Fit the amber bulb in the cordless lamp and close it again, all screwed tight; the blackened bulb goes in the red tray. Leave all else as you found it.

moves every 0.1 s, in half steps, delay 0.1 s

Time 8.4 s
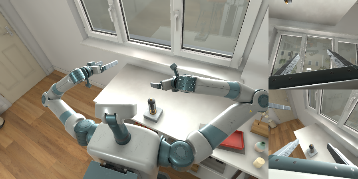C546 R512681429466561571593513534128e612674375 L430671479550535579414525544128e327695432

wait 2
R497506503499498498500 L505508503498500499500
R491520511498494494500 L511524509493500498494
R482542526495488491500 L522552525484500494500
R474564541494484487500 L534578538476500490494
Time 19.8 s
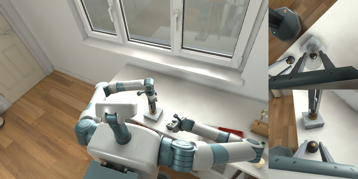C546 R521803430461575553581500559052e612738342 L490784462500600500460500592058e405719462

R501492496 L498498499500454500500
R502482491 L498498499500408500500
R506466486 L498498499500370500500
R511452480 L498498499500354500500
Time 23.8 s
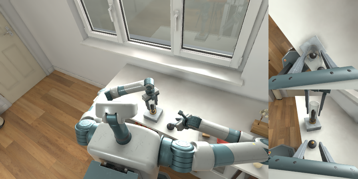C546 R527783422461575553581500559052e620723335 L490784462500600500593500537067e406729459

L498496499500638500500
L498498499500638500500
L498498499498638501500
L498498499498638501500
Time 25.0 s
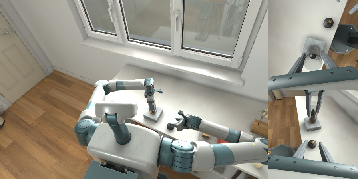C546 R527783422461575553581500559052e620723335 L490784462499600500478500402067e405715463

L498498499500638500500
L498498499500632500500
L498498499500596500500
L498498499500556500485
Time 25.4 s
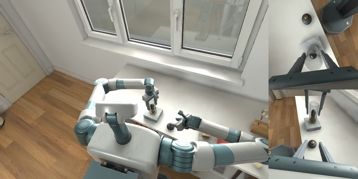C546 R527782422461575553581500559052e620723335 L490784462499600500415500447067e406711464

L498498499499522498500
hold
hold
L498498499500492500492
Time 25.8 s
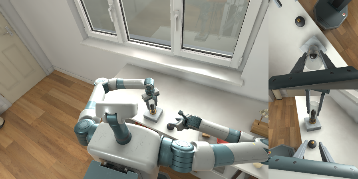C546 R527783422461575553581500559052e620723335 L490784462500600500410500456058e405711464

L498498499500458500500
L498496499500416500500
L498496499500384500500
L498496499500370500500
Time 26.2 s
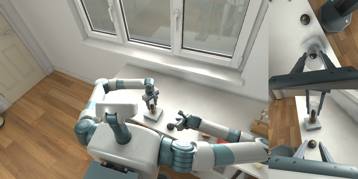C546 R527783422461575553581500559052e620723335 L490784462500600500425500434058e405712464

L498496499500364500500
L498496499500364500500
L496496499500362500500e500524494
L496496499500362500500
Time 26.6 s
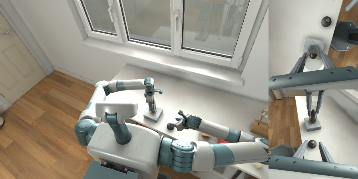C546 R527783422461575553581500559052e620723335 L490784462499600500498500400058e405718463

L495496497500362500500
L497496497500362500500
L497496497500362500500
L497496497500362500500
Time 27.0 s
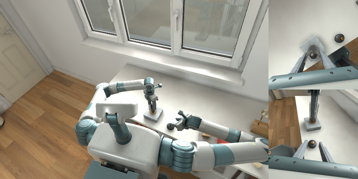C546 R527783422461575553581500559052e620724335 L490784462500600500567500426058e406722461

L497496497500362500500e503528489
L497496497500362500500
L497496497500362500500
L497496497500362500500
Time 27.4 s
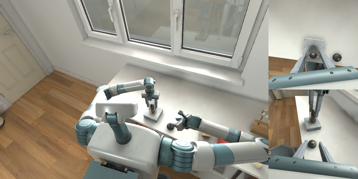C546 R527782422461575553581500559052e620723335 L490784462500600499598500482058e406726460

L497496497500362500500e504520493
L497496497500360500500e504504499
L497496497500360500500
R498498499 L497496497500368500500
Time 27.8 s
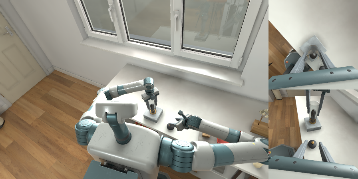C546 R527783422461575553581500559052e620723335 L490783462500600500578500563058e406730458

L497496497500404500500
hold
L497496497500476500500
hold
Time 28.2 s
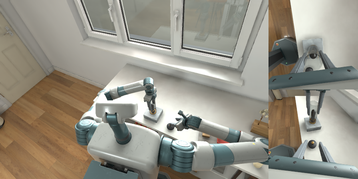C546 R527783422461575553581500559052e620723335 L490783462501600500547500588058e406732457

hold
hold
L498498499500502500510
L498498499500510500509
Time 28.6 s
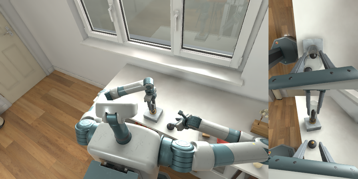C546 R527783422461575553581500559052e620723335 L490783462500600500544500590066e406733457

L498498499500546500500
L498498499500586500500e499470513
L498498499500616500500
L498498499500630500500
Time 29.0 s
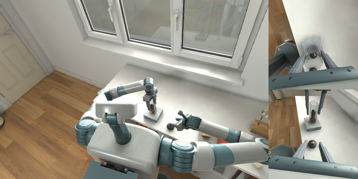C546 R527783422461575553581500559052e620723335 L490783462500600500567500574067e406731458

L498498499500634500500
L498498499500636500500
L498498499500638500500
L498498499500638500500e499466513
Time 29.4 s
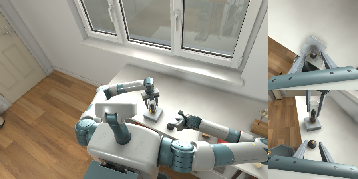C546 R527783422461575553581500559052e620723335 L490783462500600500600500501067e405724460

L498498499500638500500
L498498499500638500500
L498498499500638500500
L498496499500638500500e501468510
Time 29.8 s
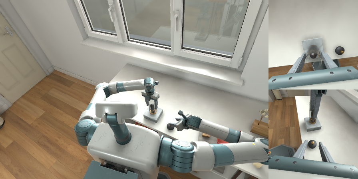C546 R527783422461575553581500559052e620724335 L490783462500600500579500439067e405721462

L498498499500638500500
L498496499500638500500
L498498499500638500500
L498498501500638500500
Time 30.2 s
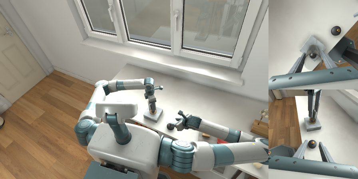C546 R527783422461575553581500559052e620724335 L490783461500600500516500401067e405716463

L498498499500638500500e500472506
L498498499500638500500
L498498499500640500500
L498500499500632500500
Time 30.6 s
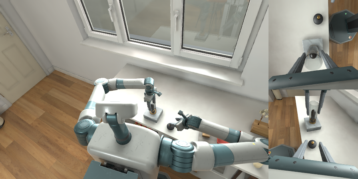C546 R527783422461575553581500559052e620723335 L490783461499600500436500423067e405711464

L498498501500596500500
L498498499500556500485
L498498499500522500500
hold
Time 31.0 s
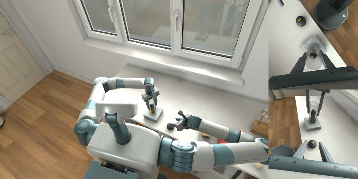C546 R527783422461575553581500559052e620724335 L490783462500600500410500455058e406709465

hold
L498498499500492500492
L498498499500458500500
L497498497500416500500
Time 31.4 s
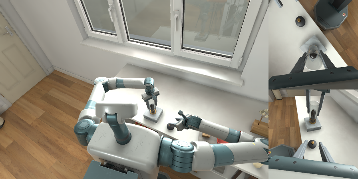C546 R527783422461575553581500559052e620724335 L490783462500600500413500451058e406709465

L497498497500386500500e497516497
L498496499500370500500
L498496499500364500500
L498496499500362500500
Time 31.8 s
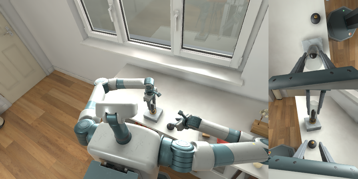C546 R527783422461575553581500559052e620724335 L490783462499600500453500412058e405711464

L498496499500362500500
L498496499500362500500e500524494
L498496499500362500500
L498496499500362500500
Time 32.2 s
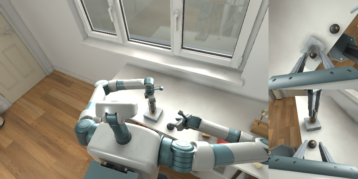C546 R527783422461575553581500559052e620723335 L490783462500600500535500406058e405716463

L498496499500362500500
L498496499500362500500e504524493
L498496499500362500500
L498496499500362500500
